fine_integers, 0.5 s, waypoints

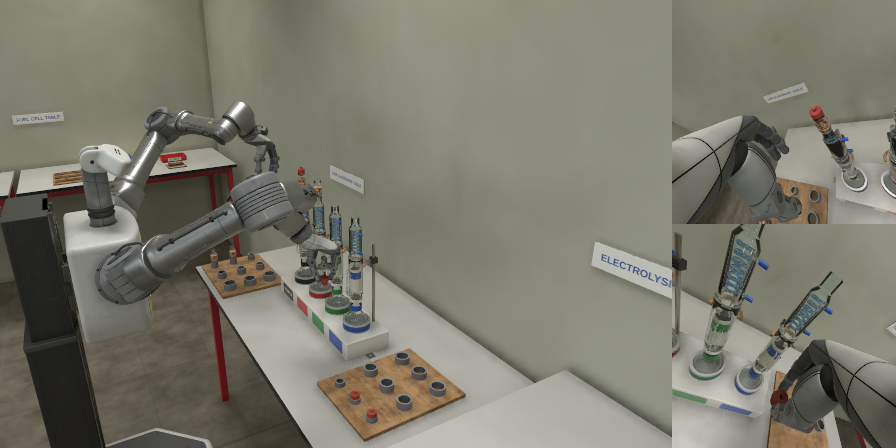R 594 -202 266, 0 0 -100, 97 -25 0, 9, tips 15 32 134, 17 66 136, 7 49 67, -11 47 60. L 591 220 483, 1 0 -100, -79 -62 -1, 62, tips 12 -11 134, 26 -90 135, 7 -90 135, -11 -43 71. Base. Camera 13 -1412 924, 43 83 -35, 89 -46 -2
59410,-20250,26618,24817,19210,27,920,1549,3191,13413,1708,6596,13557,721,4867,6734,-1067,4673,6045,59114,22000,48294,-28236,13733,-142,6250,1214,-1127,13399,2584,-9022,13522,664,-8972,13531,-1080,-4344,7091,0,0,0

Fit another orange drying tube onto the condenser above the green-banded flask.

61988,-10300,38915,22953,21437,-64,0,1849,5092,12815,1986,4756,12910,718,4869,6725,-1065,4602,6079,54442,37807,36993,-28545,13257,-36,6257,1189,-1097,13391,2581,-9042,13523,659,-8946,13532,-1078,-4344,7102,-5,-7,1
